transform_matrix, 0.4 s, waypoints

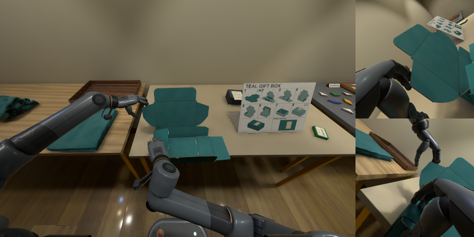R 412 106 870, 36 12 -93, 88 29 38, 55, tips 17 11 124, 27 82 124, 6 83 125, -16 83 121. L 621 198 948, 24 -32 -91, -53 75 -41, 59, tips 17 -9 124, 27 -84 125, 6 -84 124, -16 -84 121. Base. Head 0 45. Camera 132 0 1379, 71 0 -71, 0 -100 0
right matrix: -0.310 0.879 0.361 0.412 0.951 0.288 0.117 0.106 -0.001 0.380 -0.925 0.870; gripper: 0.055; thumb: 0.017 0.011 0.124; index: 0.027 0.082 0.124; middle: 0.006 0.083 0.125; ring: -0.016 0.083 0.121
left matrix: -0.813 -0.529 0.245 0.621 -0.583 0.745 -0.324 0.198 -0.011 -0.406 -0.914 0.948; gripper: 0.059; thumb: 0.017 -0.009 0.124; index: 0.027 -0.084 0.125; middle: 0.006 -0.084 0.124; ring: -0.016 -0.084 0.121
base: 0.000 0.000 0.000
head: -0.001 0.786

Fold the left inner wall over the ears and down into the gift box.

right matrix: -0.305 0.879 0.366 0.411 0.952 0.282 0.117 0.106 0.000 0.384 -0.923 0.869; index: 0.027 0.083 0.124; middle: 0.006 0.082 0.125; ring: -0.016 0.080 0.122
left matrix: -0.819 -0.522 0.237 0.541 -0.573 0.751 -0.328 0.193 -0.007 -0.405 -0.914 0.958; gripper: 0.058; middle: 0.006 -0.084 0.125
